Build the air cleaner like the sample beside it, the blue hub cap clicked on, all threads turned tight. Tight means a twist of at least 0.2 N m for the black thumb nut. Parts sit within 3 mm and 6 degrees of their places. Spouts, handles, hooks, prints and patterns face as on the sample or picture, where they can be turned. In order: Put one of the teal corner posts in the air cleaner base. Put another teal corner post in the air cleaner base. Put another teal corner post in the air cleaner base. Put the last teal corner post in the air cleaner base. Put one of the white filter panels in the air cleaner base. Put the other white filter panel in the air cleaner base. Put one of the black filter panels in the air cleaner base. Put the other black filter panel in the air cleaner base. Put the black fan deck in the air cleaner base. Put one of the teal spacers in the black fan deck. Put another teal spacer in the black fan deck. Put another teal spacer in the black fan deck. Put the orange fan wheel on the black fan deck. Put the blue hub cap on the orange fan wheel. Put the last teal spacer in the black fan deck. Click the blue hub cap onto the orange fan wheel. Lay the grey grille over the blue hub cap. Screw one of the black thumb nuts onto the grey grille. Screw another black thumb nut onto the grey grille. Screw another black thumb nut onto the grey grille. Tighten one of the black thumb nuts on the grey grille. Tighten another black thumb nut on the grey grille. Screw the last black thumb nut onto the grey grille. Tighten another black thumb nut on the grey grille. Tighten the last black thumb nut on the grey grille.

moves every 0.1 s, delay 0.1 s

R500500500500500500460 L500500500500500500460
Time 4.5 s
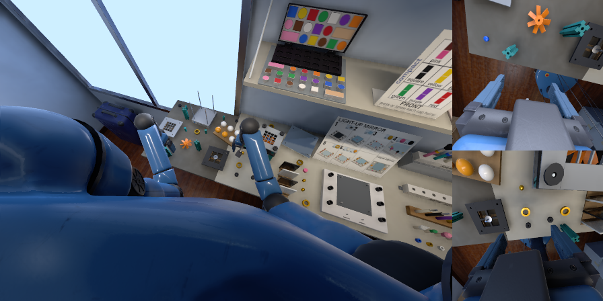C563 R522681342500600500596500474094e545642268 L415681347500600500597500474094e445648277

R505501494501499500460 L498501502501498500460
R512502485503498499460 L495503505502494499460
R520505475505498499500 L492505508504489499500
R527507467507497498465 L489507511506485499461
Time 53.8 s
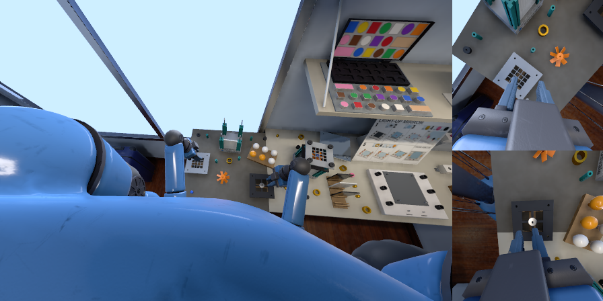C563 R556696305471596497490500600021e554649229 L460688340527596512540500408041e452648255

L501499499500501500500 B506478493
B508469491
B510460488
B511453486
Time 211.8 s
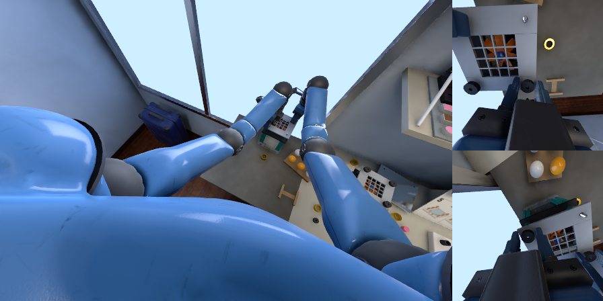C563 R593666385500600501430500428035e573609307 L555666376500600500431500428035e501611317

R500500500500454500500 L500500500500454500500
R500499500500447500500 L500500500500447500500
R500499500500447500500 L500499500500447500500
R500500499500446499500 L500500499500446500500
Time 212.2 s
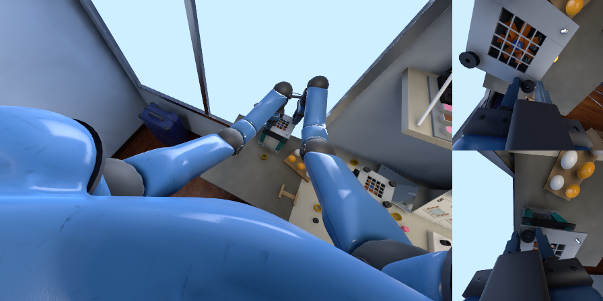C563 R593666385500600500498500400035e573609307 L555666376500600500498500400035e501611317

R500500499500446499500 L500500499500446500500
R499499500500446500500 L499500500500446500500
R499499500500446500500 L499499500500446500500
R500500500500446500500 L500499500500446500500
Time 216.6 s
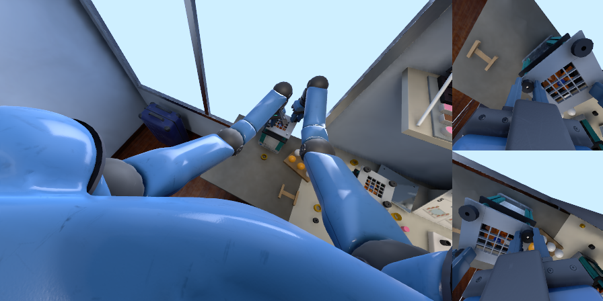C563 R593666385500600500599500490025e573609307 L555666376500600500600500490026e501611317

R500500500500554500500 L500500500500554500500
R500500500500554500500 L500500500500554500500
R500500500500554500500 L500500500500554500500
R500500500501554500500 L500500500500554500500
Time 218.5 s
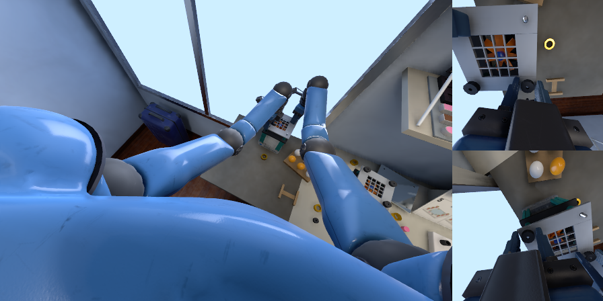C563 R593666385500600500430500428035e573609307 L555666376500600500431500428035e501611317

R499499500500458500500 L500500499500459500500
R499499499500452500500 L500499499500452500500
R500500499500452500500 L499499500500451500500
R500500499500451500500 L499500500500451500500
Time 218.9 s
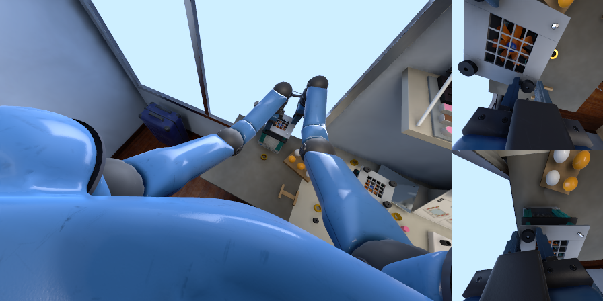C563 R593666385500600500482500402035e573609307 L555666376500600500482500402035e501611317

R500499500500451500500 L500500500500451500500
R500500500500451500500 L500500500500452500500
R500499500500452500500 L500499500500452500500
R500499500500452500500 L500500499500451500500
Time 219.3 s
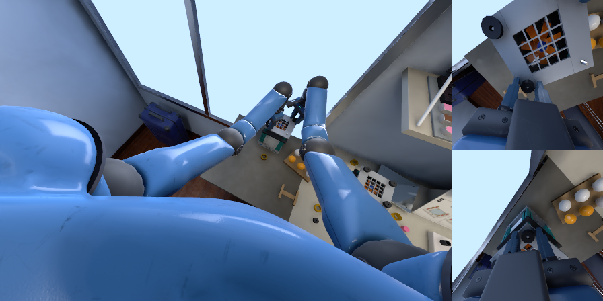C563 R593666385500600500553500415035e573609307 L555666376500600500553500415035e501611317

R500499500500451500500 L500500499500451500500
R500500499500451500500 L499500499500451500500
R500500499500451500500 L499499500500451500500
R500500500500451500500 L500500500500452500500
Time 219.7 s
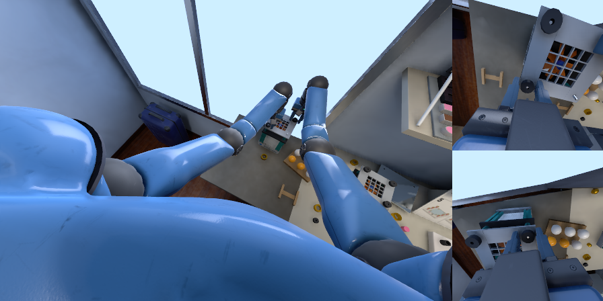C563 R593666385500600500596500474035e573609307 L555666376500600500597500474035e501611317

R500499500500455500500 L500500500500455500500
R499499500500472500500 L500499500500472500500
L500499500501490500500
hold
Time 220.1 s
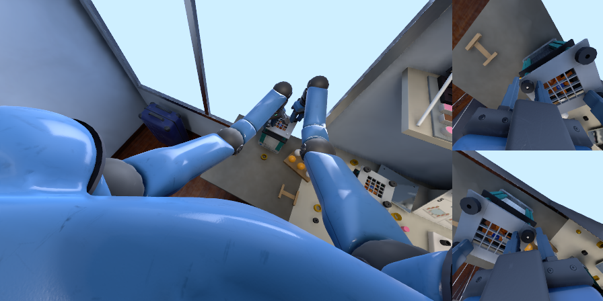C563 R593666385500600500597500526035e573609307 L555666376500600500597500526035e501611317

R500500499500500499483 L500500499500500500484
hold
hold
hold
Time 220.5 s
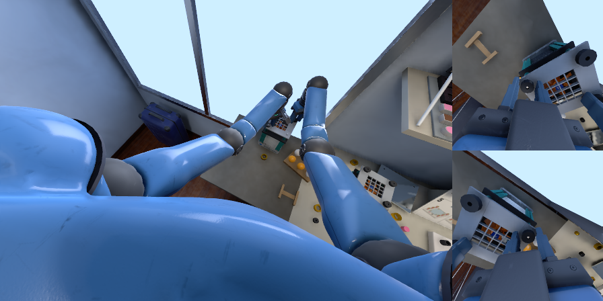C563 R593666385500600500596499526030e573609307 L555666376500600500596500527035e501611317

hold
hold
hold
hold
R499499500500520501500 L500500500500520500500
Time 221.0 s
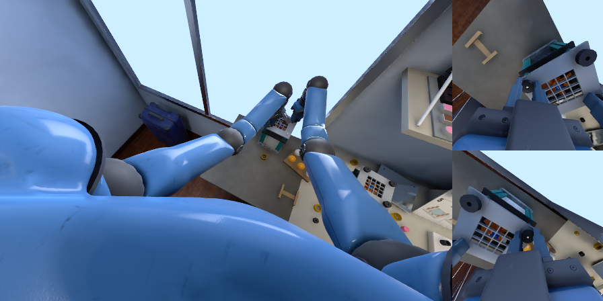C563 R593666385501600500597499526025e573610307 L555666376500600500596500527024e501611317

R499499500500541501500 L500500500500541500500
R499499500501547500500 L500500500500547500500
R499499500501548500500 L500500500500548500500
R499499500500548501500 L499500500500548500500
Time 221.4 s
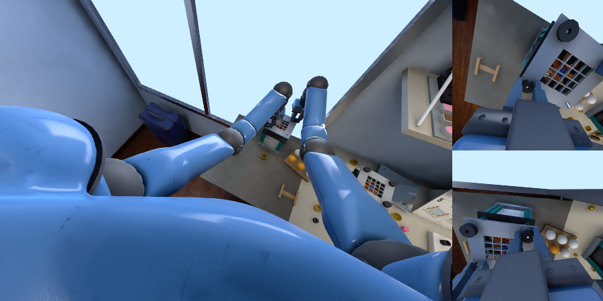C563 R593666385501600501592500461026e573610307 L555666376500600500592501462024e501611317

R500499500500548501500 L499500500500548500500
R500499500500548500500 L499500500499548500500
R500499500500548500500 L499500500499549500500
R500499500500548500500 L500500500500549500500
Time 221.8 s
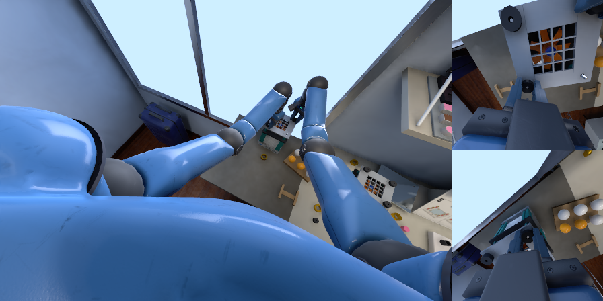C563 R593666385500600500544500410024e573609307 L555666376500600500544500410026e501611317

R500499501501545500500 L500500499500545500500
R500499501501529500500 L500500499500529500500
R499499500500511500500 L500500499500511500492
L500500499500502500504
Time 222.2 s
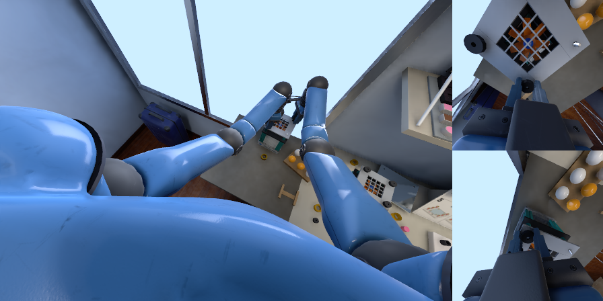C563 R593666385500600500503500400026e573609307 L555666376500600500502500400025e501611317

hold
hold
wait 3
R499499501501515500500 L500500499500514500500
R499499501501527500500 L500500499500526500500
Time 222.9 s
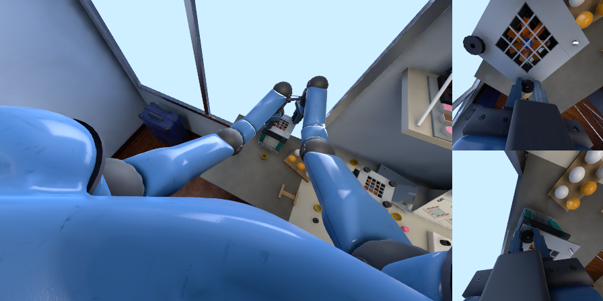C563 R593666384501600500494500400026e573610307 L555667376500600500493500400025e501611317

R499499501501520501500 L500500499500519500500
R500500501500508501500 L501500499500508500500
R500500501500502500500 L501499499499503500500
hold
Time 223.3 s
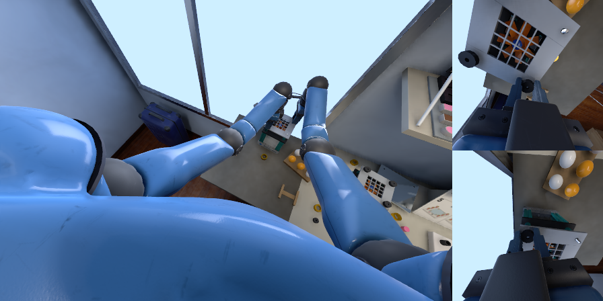C563 R593666385500600500476500403026e573609307 L555667376500600500477500403025e501611317

hold
R500499501501500500512 L500499499500501500513
hold
hold
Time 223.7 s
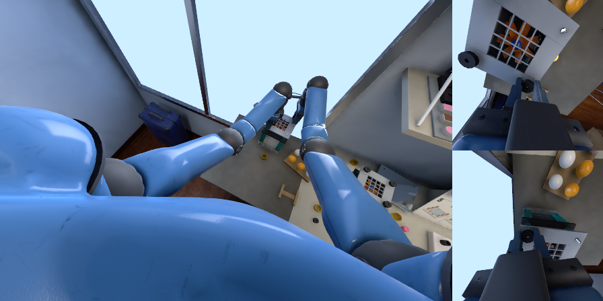C563 R593666384500600500475500403026e573609307 L555666376500600500476500403025e501611317

hold
hold
R500500499 L500500500
hold
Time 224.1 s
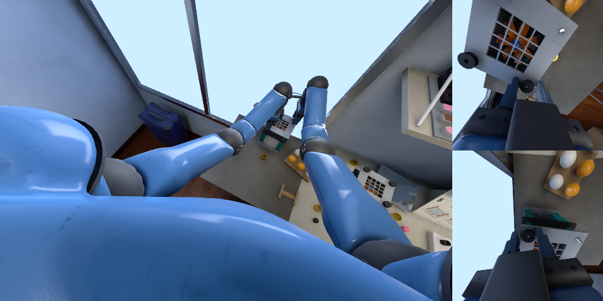C563 R593666385500600501475501403038e573610307 L555667376500600500476500403038e501611317

hold
R500491500 L500490500
R502483498500499499503 L499481500
R511483487499495496500 L495476501
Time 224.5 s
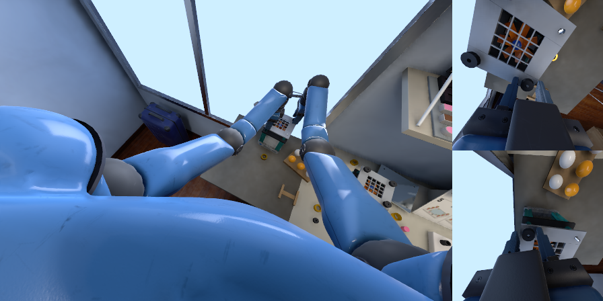C563 R593663384501600501476501403038e573610307 L555662376500600500476500403038e501611317

R522490474498491493500 L488475502
R529498464498488491500 L479478505
R530505458498487490500 L472484507
R521511453499487490500 L473490508
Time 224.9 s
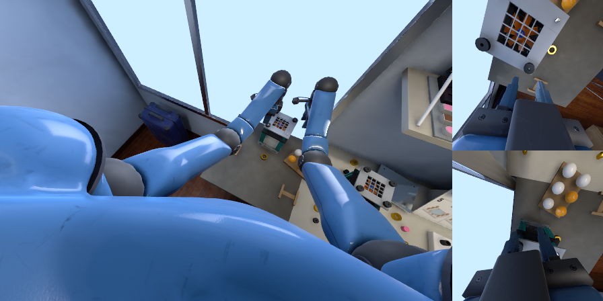C563 R605661370513599500493501400041e574622296 L546653378500600500476500403038e497613318

R508515452499486491500 L479494506
R491518454499486494500 L488496503
R478519458500487496500 L496499500
R468521463500487498500
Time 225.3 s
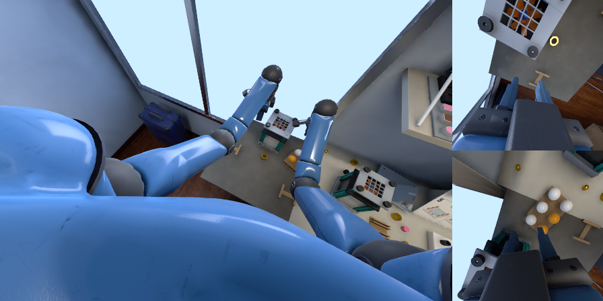C563 R603668350523597504513501401041e568638276 L541652380500600500476500403038e494615319

R462522468499486501500
R460523470498486505500
R462524469497486508500
R469527467496487510500
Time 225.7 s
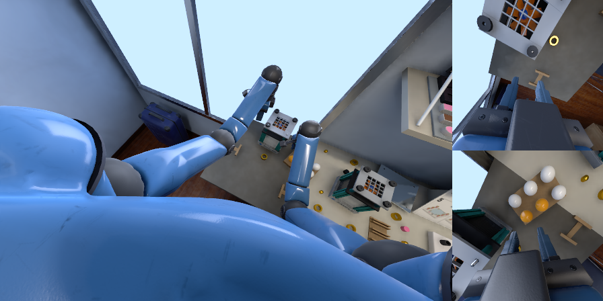C563 R586678336516599506534500406041e560645258 L541652380500600500476500403038e494615319

R479529465495488511500
R493524469496490510500
R504516478497492508500
R505508489498496505500
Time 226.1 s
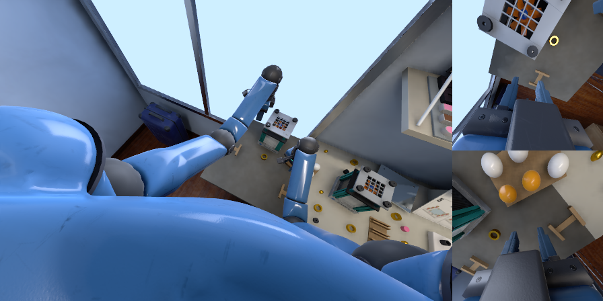C563 R582689323501600502549501413041e559648248 L541652380500600500476500403038e494615319

hold
R500500500
hold
B500500499
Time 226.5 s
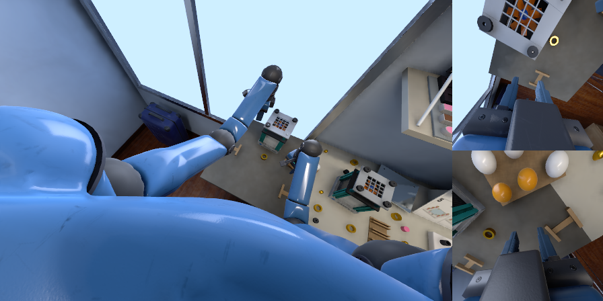C563 R582689322499600501549501413041e559648247 L541652380500600500476500403038e494615319

B500500492
B500500477
B500500461
B500500448
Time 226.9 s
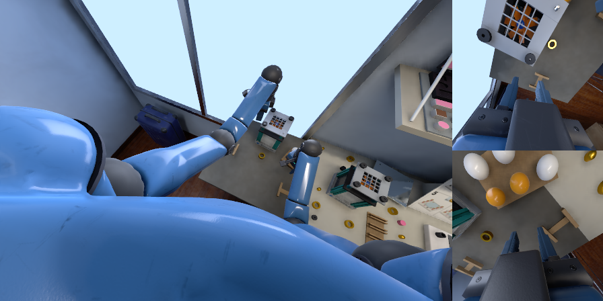C563 R583689322500600501549501413041e560648247 L541652380500600500476500403038e495615319

B500500439
B499500433
B499500432
B500500434
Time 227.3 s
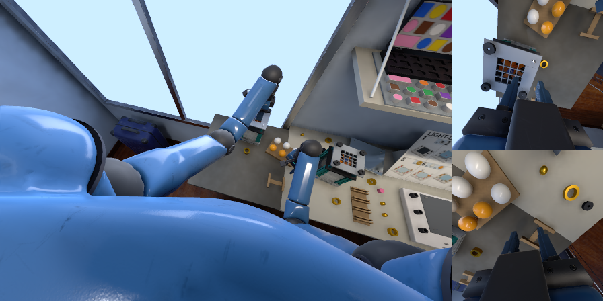C563 R582690322499600501549501413041e559648247 L541652380500600500476500403038e494615319

B500500441
B500500451
B500500465
B500500480
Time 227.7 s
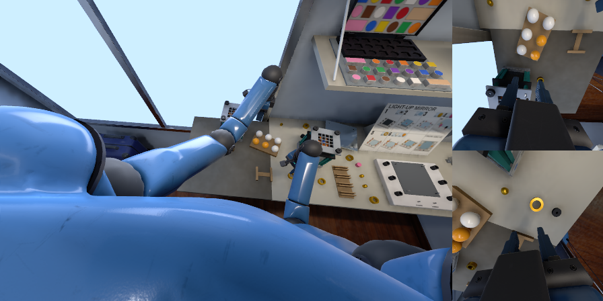C563 R582689322499600501549501413041e559648248 L541652380499600500476500403038e494615319

hold
hold
hold
hold
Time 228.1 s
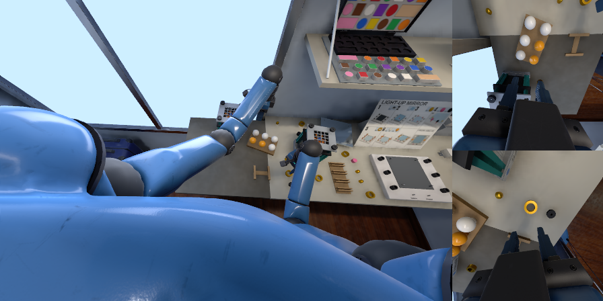C563 R583689322499600501549501413041e559648247 L541652380500600500476500403038e494615319

hold
hold
R505503492500496500500
R509506483500492500500
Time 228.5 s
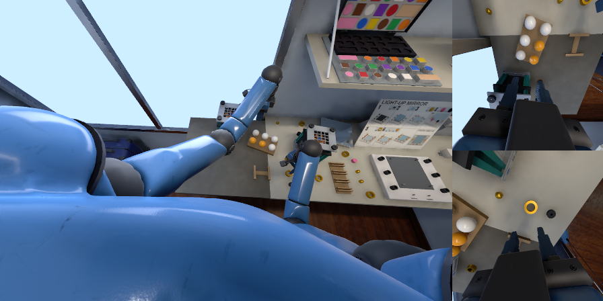C563 R583690321499600501551501414041e559648246 L541652380500600500476500403038e494615319

R514511475500488500500
R516516471500485500500
R515521473500485500500
R512523480500487499500
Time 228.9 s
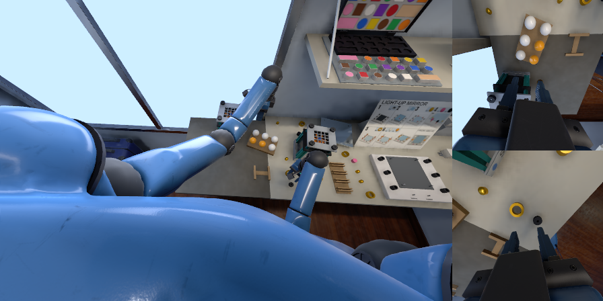C563 R590697310499600501568501427041e557649238 L541652380500600500476500403038e494615319

R507521488500490499500
R502516495500493500500
R501508499
R500503500500499499500
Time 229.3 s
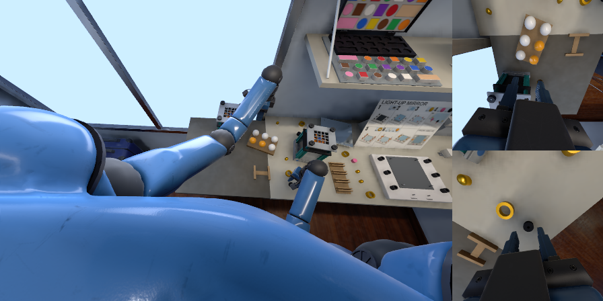C563 R592704307499600501575501434041e555649235 L541652380500600500476500403038e494615319

R500500500
hold
hold
hold
R500513499499500500500
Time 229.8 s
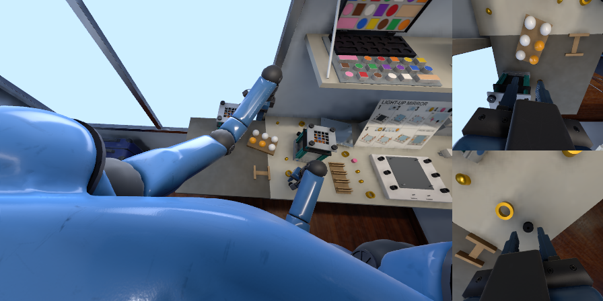C563 R592704307500600501576501435041e555649235 L541652380500600500476500403038e494615319

R500524499
R500524499
R500517500
R500509500
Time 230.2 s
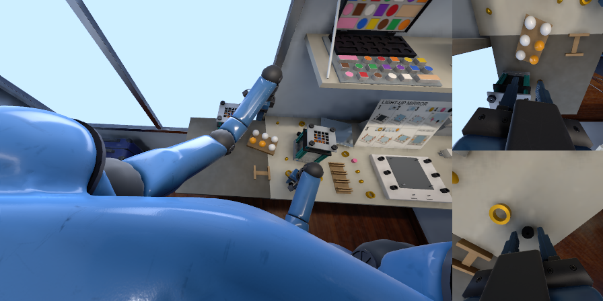C563 R592713306500600500576500435041e555649236 L541652380500600500476500403038e494615319

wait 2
R500500499500500500460
hold
R500500500
hold
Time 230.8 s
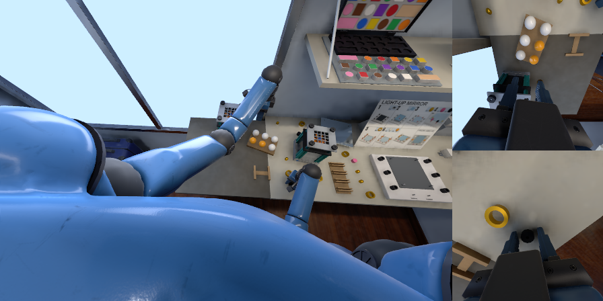C563 R592714306500600500576500435041e555649236 L541652380500600500476500403038e494615319

hold
hold
hold
hold
R500493500 L493500504500496500503
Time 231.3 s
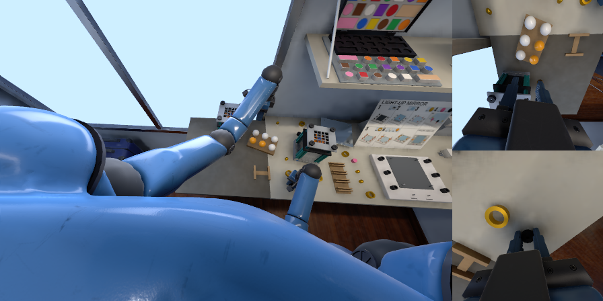C563 R592714306500600500576500435025e555649236 L541652380500600500476500403038e494615319

R500486500 L486501510500492500500
R500481500 L479502515500487500500
R498478501 L475503518500484500500
R491481506500494500500 L473503519500483500500
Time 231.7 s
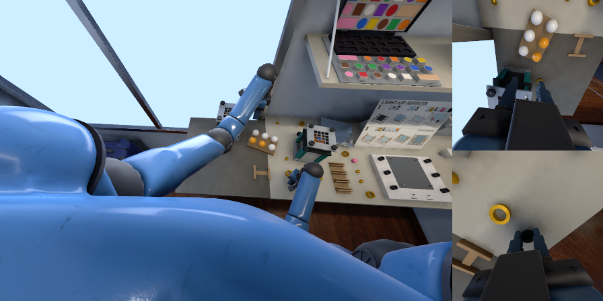C563 R592708307500600500576500435025e555649235 L534652385500600500491500400041e490615322

R484487512500487500500 L473503519500483500500
R483489520500483500500 L473503519500483500500
R484488526500482500500 L473503519501484500500
R485488528500481501500 L473503520501484500500
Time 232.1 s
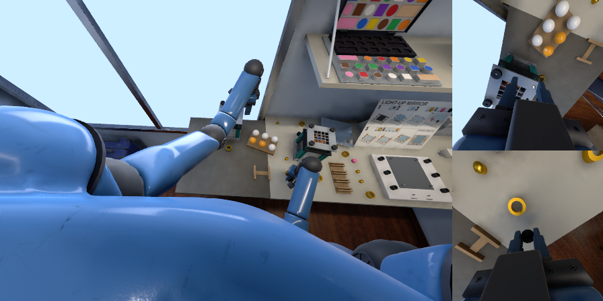C563 R586702313500600500587500451025e557649240 L522654393500600500517500401041e484615326

R486488528500481501500 L473503520500483500500
R486487528500482500500 L474503520500483500500
R486487528501482500500 L473502519500483500500
R486487527501481500500 L473502519500483500500
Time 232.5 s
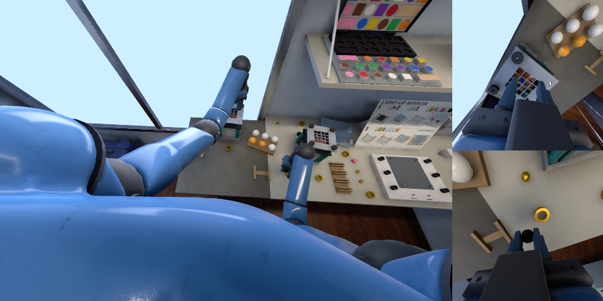C563 R579696326500600500597500478025e559647250 L510656402500600500541500409041e478612330

R486487526500481500500 L473503519500484500500
R485486527500481500500 L473503519501484500500
R485486527500481501500 L474503519501484500500
R484486525500482501500 L479502515500486500500
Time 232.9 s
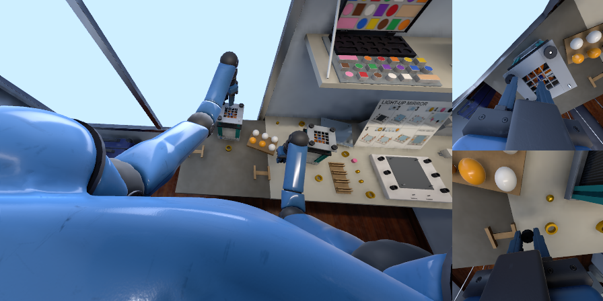C563 R573691337500600500600500507025e559645261 L498657410500600500563500422041e473608335

R484485525501482500500 L484501511500486500500
R483485524501481500500 L492500506500472501500
R483485523500482500500 L497499502501455501500
R482484523500482500500 L500500499501447500500
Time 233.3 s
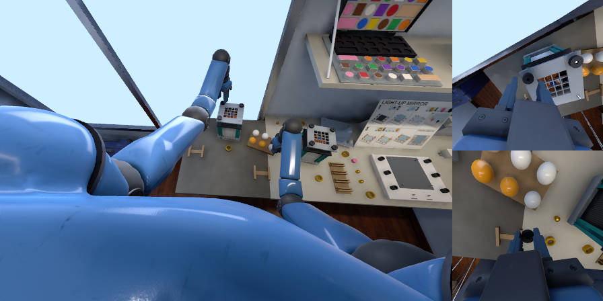C563 R565684348500600500594500535025e558641271 L492657414499600500587500450041e471606337

R481484523501481501500 L500500499500445500500
R481484522501481501500 L500499500500445500500
R480484521500482500500 L500499500501445500500
R479484520500482500500 L500500499501445500500
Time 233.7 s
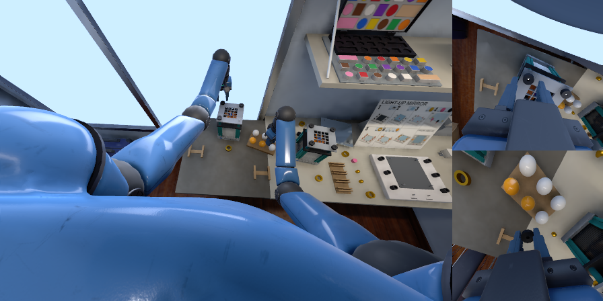C563 R557677358499600501580501560025e555636281 L492657414499600500595501531041e471606337

R479484519500481500500 L500500499500445499500
R478483519501481500500 L500500499500445499500
R478483518501482500500 L500499500500446500500
R477484517500482500500 L500499500500446500500
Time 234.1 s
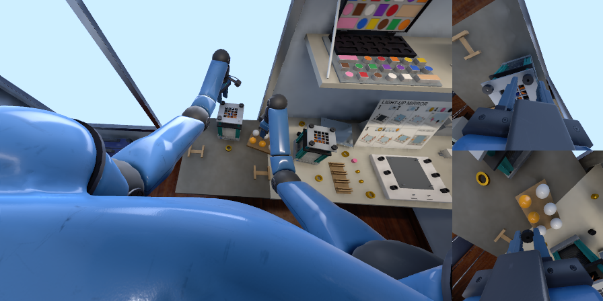C563 R547670367499600501559500580025e551630290 L492658414500600500541500591041e471606337

R476484517500481500500 L500499500501449500500
R475483516500481500500 L500500499501468500500
R475484514500482500500 L500500499500489500500
R475484513500482500500
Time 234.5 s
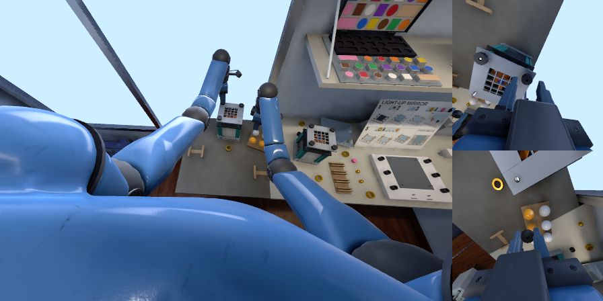C563 R536663374499600500534501594025e546622298 L492658414500600500483499598041e471606337

R474485513501481500500
R473486513501481500500
R472487511500482500500
R473491510500483500500
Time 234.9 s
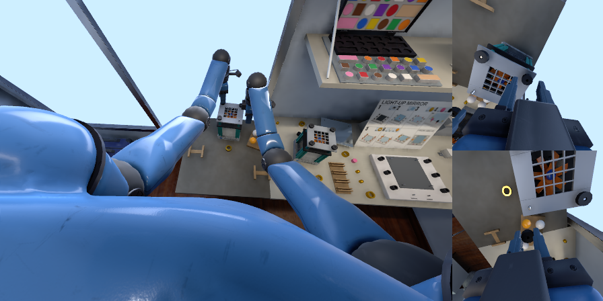C563 R524657380500600500506500600025e540614304 L492658414500600500482500598041e471606337

R476496509500484500500
R485503506500488500500
R495507504501493500500
R500506502501496501500
